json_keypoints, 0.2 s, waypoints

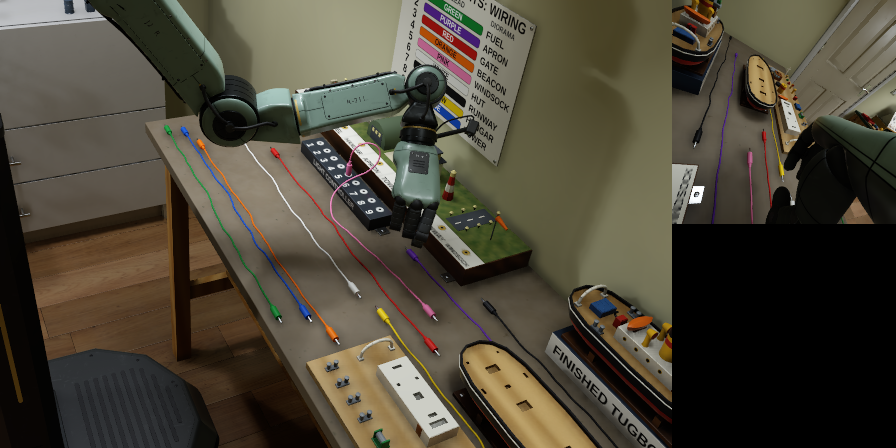R 566 -305 114, -4 -3 -100, -49 -87 5, 14, tips 22 33 128, 23 80 131, 8 53 89, -14 48 80. Base. Camera -91 -1141 916, 41 69 -60, 89 -44 10
{"arm": {"points": [570.5, -301.5, 234.3, 574.0, -290.4, 113.6, 557.2, -319.9, 115.2], "thumb": [21.8, 33.0, 128.4], "index": [23.3, 79.5, 130.6], "middle": [8.1, 52.8, 89.1], "ring": [-13.6, 48.1, 79.7]}, "base": [0.0, 0.0, 0.000]}

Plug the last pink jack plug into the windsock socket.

{"arm": {"points": [563.2, -331.0, 243.0, 577.8, -328.9, 122.7, 554.8, -353.4, 124.2], "thumb": [21.7, 33.1, 128.8], "index": [23.3, 79.5, 130.5], "middle": [8.1, 52.8, 89.3], "ring": [-13.6, 48.1, 79.8]}}
